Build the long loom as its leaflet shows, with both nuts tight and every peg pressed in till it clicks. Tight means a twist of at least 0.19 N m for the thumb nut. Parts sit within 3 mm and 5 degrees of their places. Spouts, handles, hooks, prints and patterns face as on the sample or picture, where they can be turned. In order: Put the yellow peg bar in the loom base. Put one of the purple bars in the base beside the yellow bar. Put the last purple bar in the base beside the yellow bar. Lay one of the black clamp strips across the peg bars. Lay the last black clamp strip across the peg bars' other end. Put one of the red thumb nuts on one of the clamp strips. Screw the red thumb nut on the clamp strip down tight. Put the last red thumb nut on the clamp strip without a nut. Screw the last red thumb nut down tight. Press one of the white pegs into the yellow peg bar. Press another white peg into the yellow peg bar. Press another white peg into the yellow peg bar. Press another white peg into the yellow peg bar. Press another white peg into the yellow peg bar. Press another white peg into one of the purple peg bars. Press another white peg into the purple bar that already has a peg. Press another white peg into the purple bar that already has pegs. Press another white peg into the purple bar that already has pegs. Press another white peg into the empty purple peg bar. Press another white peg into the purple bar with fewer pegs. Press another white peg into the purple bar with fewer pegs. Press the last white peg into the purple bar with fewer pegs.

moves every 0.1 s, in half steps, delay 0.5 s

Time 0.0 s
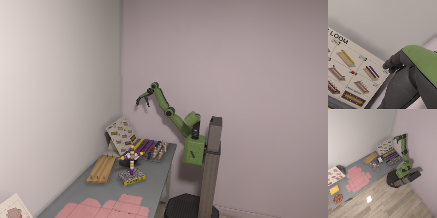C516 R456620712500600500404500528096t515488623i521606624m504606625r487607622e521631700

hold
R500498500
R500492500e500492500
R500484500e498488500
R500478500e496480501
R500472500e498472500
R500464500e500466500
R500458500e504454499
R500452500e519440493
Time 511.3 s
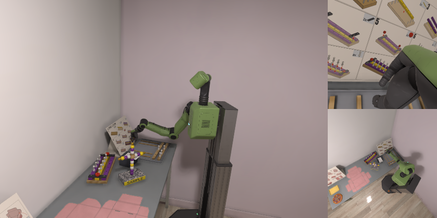C516 R444697674499600501429499570009t515530624i515564625m506543574r490540566e532670665

R605512475501486502500
R605512475499486498500
R602512474497486495500
R596512475496486493500
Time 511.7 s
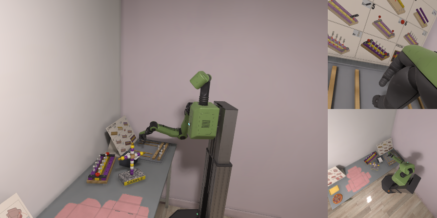C516 R464698670494600504426493567009t515530624i515564625m506543574r490540566e552672672

R581510481495486491500
R562512485498488492500
R542514489498490492500
R523514492498490496500
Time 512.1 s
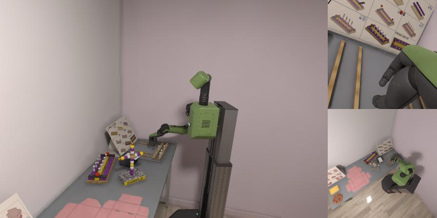C516 R488700666493600504420492559009t515530624i515564625m506543574r490540566e575664683

R510510497499494498500
hold
R502502499
hold
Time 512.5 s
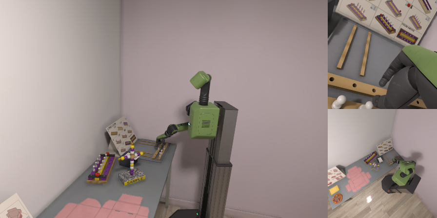C516 R504703662498600501414498551009t515530624i515564625m506543574r490540566e586651692

R502500499500498500500
R503506496500492500500
R505514493500486500500
R507526492499482498500
R506536494500478500500t500503500i500497500
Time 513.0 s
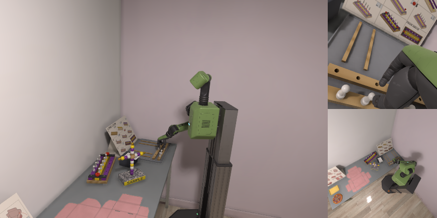C516 R506704661499600500412499548009t515530624i515564625m506543574r490540566e588649693

R504538498500482500500t500504500i500496500
R500530500500488500500
R499516498500492500500t500504500i501496500
Rt500503500i501496500
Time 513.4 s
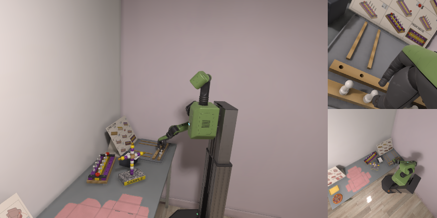C516 R507706660500600500409500541009t515530624i515564625m506543574r490540566e589648694

R500500500500500500500t500503500i501496500
Rt500503500i500496500
Rt500504500i500501500
Rt500502499i500497499m500500499
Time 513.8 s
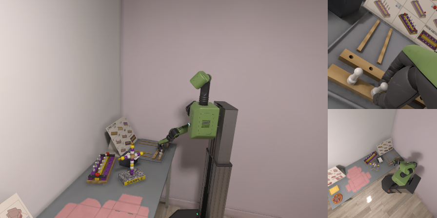C516 R507714660500600500405500530004t515533624i515561625m506543574r490540566e593649691

Rt500506498i501492497m500500498r500500498
Rt501509496i502487495m500500497r500500497
R500498500i502489496m500500497
R500486500500504500500t501510497m500500497r500500497
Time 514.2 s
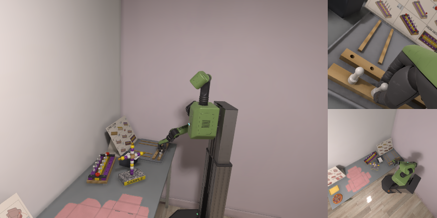C516 R507714660500600500404500529000t515536624i516558626m506543574r490540566e593649691

R502472499500506500500m500500497r500500497
R502460499499502503500m500500497
R498454501499496503500m500500497r500500497
R486454499501494506500
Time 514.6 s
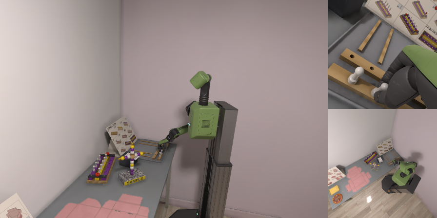C516 R507714660500600500404500529000t515537624i516557625m506544572r490540563e593649691

R466456496501498511500m500500497r500501497
R435462494502506517500
R407468491502514521500
R389472488502520517500m500500497r500501499
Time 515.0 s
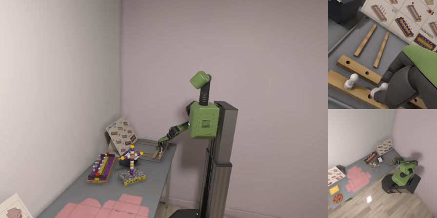C516 R507707660499600500405499531000t515537624i517556625m506544569r490540560e590644696

R380470488500522509500
R376468490500518500500
R375468493501512493500m500501499r499501499
R376468490501504488500
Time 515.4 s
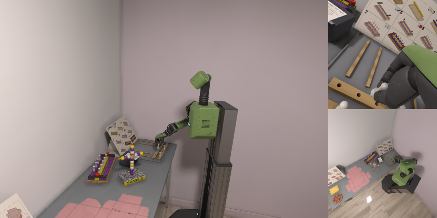C516 R496698659489599501406489533000t515537624i517556625m507544566r490541557e583641700

R380470483501496486500
R384476470501486486500
R388482456500478487500
R397490440499472489500
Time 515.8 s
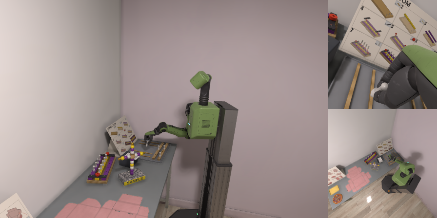C516 R470692657485599504412485546000t515537624i517556625m507544563r490542556e568671675

R409498424498466492500
R423508408497464495500
R434514399496466497500
R445520394496466500500
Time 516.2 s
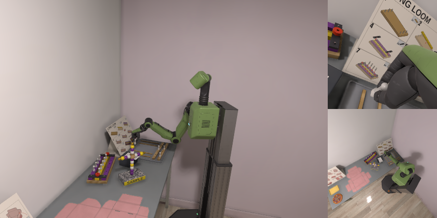C516 R445687651497600503409496540000t515537624i517557625m507545563r489543556e536676656

R450522391496466500500
R452524390496468502500
R452524390496470502500
R457524396497472504500
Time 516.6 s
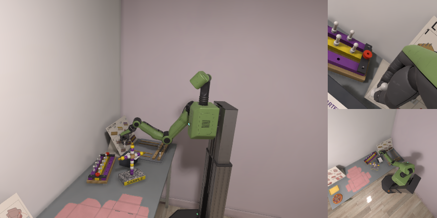C516 R426687633503600501401503516000t515537624i517557625m507545563r489543556e516670639

R460522406498474505500
R468526424499480507500
R477530444499486507500
R487536468
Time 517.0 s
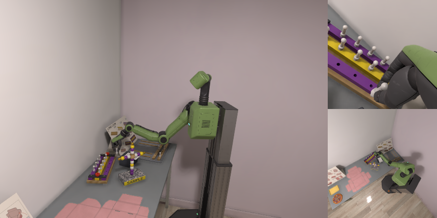C516 R415692609504600500401504490000t515537624i517557625m507545563r489543556e507664623

R494534485499498503500
R500520496
R502506499
hold
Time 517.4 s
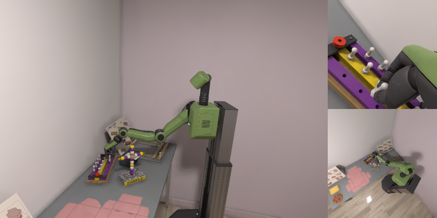C516 R406697591501600500404501473000t515537624i517557625m507545563r489543556e500655613

R500500500
hold
R500504500
R499508498
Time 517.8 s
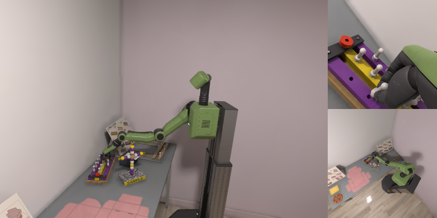C516 R405703587500600500404500471000t515537624i517557625m507545563r489543556e499653611

R499514498
R500514500
R500510500
hold
hold
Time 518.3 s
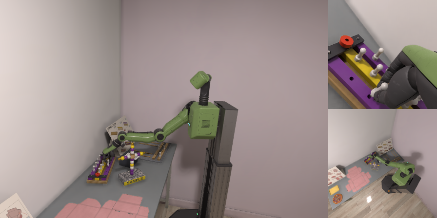C516 R405703587500600500404500471000t515537624i517557625m507545563r489543556e499653611

hold
R500504500
R500510500
R502514499
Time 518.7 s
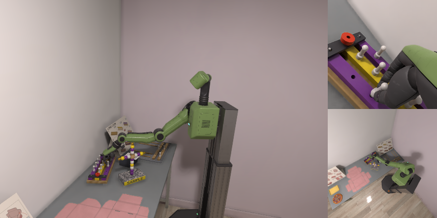C516 R405706587500600500404499471000t515537624i517557625m507545563r489543556e499653611

R503520501
R503530501
R503536501
R504540500501502497500
R504544500
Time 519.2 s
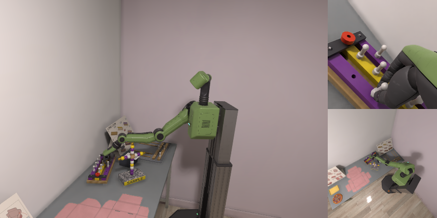C516 R405707587499600500404499471000t515537624i517556625m507545563r489543556e499653611

R506544499
hold
hold
R505518502500500496500
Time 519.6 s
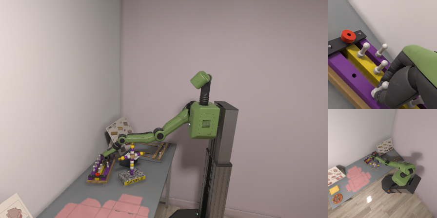C516 R405708587498600500404498471000t515538624i517557625m507545563r489543556e498652611

R505502502t502508498i501493498
R503496501t500502499i500497499
R503492501t500499500i500500499
Rt500497500i500501499
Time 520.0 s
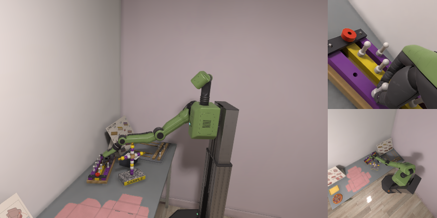C516 R405710587498600499404498472000t514536624i517555624m507545563r489543556e498651611

R500494500t500496500i500502499
Rt500496500i500502500
Rt500497500
Rt500498500i499503501m500499504r500499504
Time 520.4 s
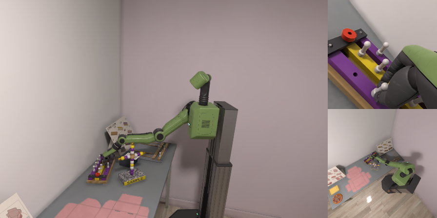C516 R405709587500600499404499472000t514536624i517556625m507545563r489543556e499653611

Rt501498500i499503500r500499505
R502492499i499503500m500499508r501499505
R502478499500498500500m500500505r501499505
R500466500r500499505
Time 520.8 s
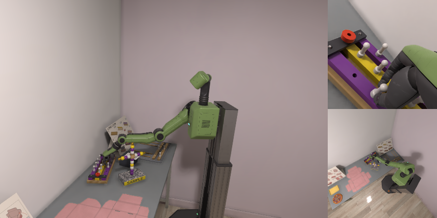C516 R405708587499600499404499472004t514533624i516559624m507545563r489543556e499653611

R500462500i500501501m500500502r500499504
R510462506501500497500m500500502r500499503
R525466516500502496500
R548472531500506496500m499500502
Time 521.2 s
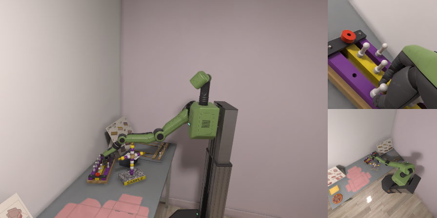C516 R405707587500600499404499472008t515530624i516563625m507544567r489542560e499653611

R572478545498508496500m499500502
R589482554498512496500
R594482560499514498500
R597484561500514500500m500500501
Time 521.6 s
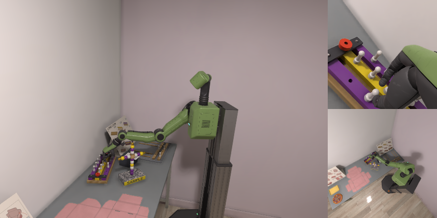C516 R406699588500600500404500471009t515530624i515565626m507543571r490540565e500654611

R597486561502516499500
R597490561501518497500
R597494561500520500500
R598500563501524502500
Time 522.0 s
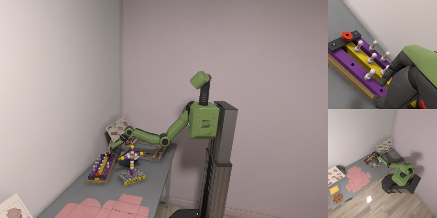C516 R420694597502600498403502477009t515530624i516565626m506543573r490540566e512666615

R598506563498526501500
R597512561498526501500
R597518561499526503500
R597522561499526503500
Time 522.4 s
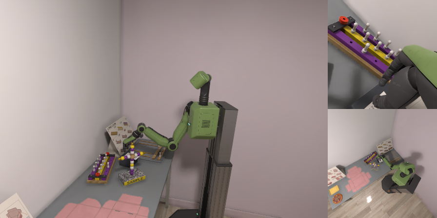C516 R442691610502600498401501489009t515530624i516565626m506543574r490540566e528677622

R596526559499524503500
R593528559501522502500
R593528559502518499500
R584526554503514496500
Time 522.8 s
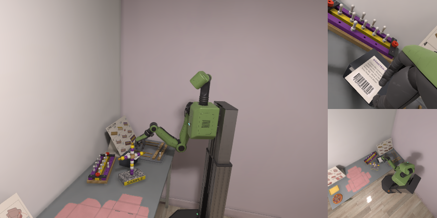C516 R463691623499600497400499508009t515530624i516565626m506543574r490540566e548684634

R572524545502510495500
R554522532502504495500
R534520520503498496500
R517514511
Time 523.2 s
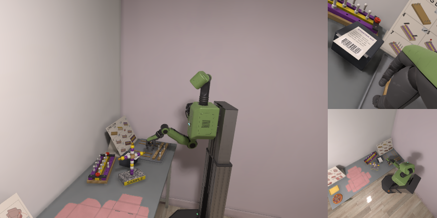C516 R484697636496600497403497526009t515530624i516565626m506543574r490540566e573681653

R506508503
R500502500
hold
hold
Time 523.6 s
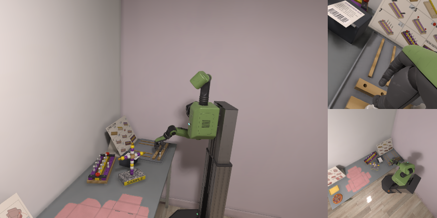C516 R501702646499600499406499533009t515530624i516565626m506543574r490540566e590668672

R502510499500496500500
R504520500500494500500
R505530502502492499500
R504538500500492500500t500503501i500494500
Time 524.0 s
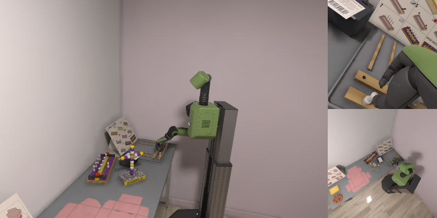C516 R503704648499600500405500532009t515530624i516565626m506543574r490540566e592665675

R502536499500492500500
R500526500t500504500i500493499
R500512500500498500500t500506500i501493500
Ri501494500
